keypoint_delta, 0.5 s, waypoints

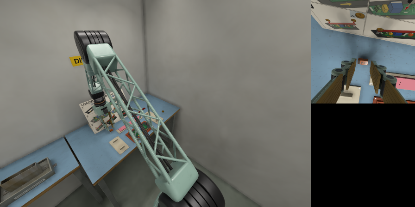R -420 747 716, 13 98 -11, 66 0 75, 39. Base. Camera 804, 0 56 83, 100 0 0

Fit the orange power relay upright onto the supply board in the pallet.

R499525500501500499500500501 B500500500
